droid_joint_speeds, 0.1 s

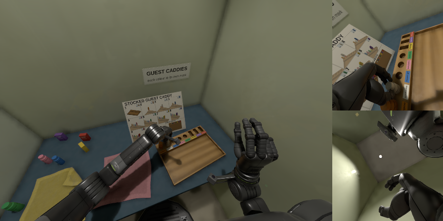R joints -37 12 9 139 13 57 -17, 242 -263 442, 83 -10 55, -52 23 82, 50, tips 15 14 124, 24 79 125, 6 80 125, -10 40 66, -22 39 59. L joints 35 6 -55 91 16 -72 27, 452 -77 81, 1 0 -100, -85 53 -1, 20, tips 15 -27 125, 25 -62 126, 6 -62 125, -10 -43 56, -22 -42 51. Torso joints 391. Base. Head -9 43. Camera 71 -14 689, 73 -11 -68, -15 -99 0

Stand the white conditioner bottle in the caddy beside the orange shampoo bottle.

[0.00, 0.00, 0.00, 0.00, 0.00, 0.00, 0.00, 0.48, 0.000, 0.000, 0.000, 0.000, 0.000, 0.000, 0.000, 0.000, 0.000, 0.000, 0.000, 0.000, 0.000, 0.000, 0.000, 0.00, 0.00, 0.00, 0.01, 0.00, -0.01, 0.00, 0.71, 0.000, 0.033, 0.000, 0.000, -0.044, 0.000, 0.000, -0.046, 0.000, 0.009, 0.006, 0.013, 0.000, 0.000, 0.000, 0.000, 0.000, 0.000, 0.00, 0.00, 0.00]
